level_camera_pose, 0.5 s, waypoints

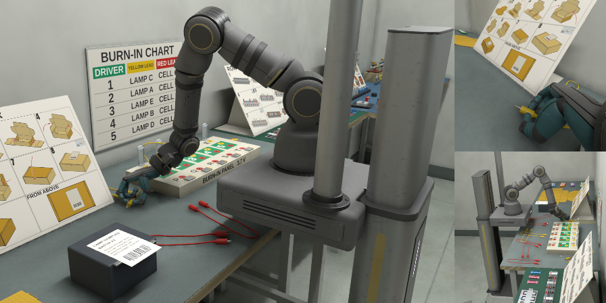R -237 496 1017, -15 85 -51, -98 -4 21, 1, tips 15 28 90, 16 47 91, 5 36 58. Base. Camera 499, 1 32 95, 100 -2 0
R441624504485585449402496521001t500500500i500500500m500500500 B500500500

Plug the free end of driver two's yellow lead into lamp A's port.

R440616504485585449402496521000t501508496i502492495m500500495
